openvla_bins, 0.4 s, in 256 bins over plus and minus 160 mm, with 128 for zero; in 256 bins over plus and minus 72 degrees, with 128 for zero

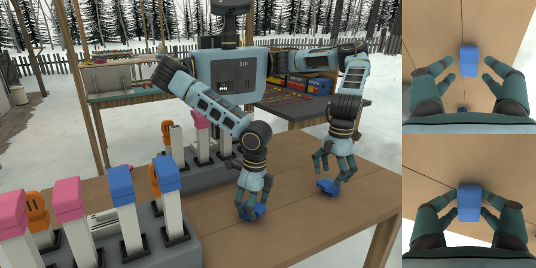R 145 208 671, 4 92 40, 64 -33 69, 38, tips 19 -27 131, 19 27 131, -19 27 131, -19 -27 131. L 408 125 738, 4 92 40, 40 35 -85, 52, tips 19 34 131, 19 -34 131, -19 -34 131, -19 34 131. Base. Camera 505, -4 -92 -40

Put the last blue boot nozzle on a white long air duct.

126 110 123 128 124 126 44 128 147 121 128 100 117 128 101 116 128 151 118 128 128 128 128 128 128 120 128 128 128 128 128 128 128 128 128 128 128 128 128 128 128
